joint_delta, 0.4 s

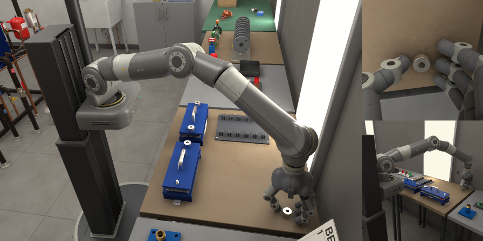R joints 21 66 -18 52 1 70 -42, 727 -357 876, 7 -2 -100, 97 -24 8, 40, tips 0 -32 176, 30 30 178, 0 31 178, -30 30 178. Torso joints 784. Base. Camera 483 -961 1647, -11 81 -58, 99 9 -5

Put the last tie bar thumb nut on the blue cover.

R501502501500501497500476t500512500i500488500m500487500r500488500 B500500500
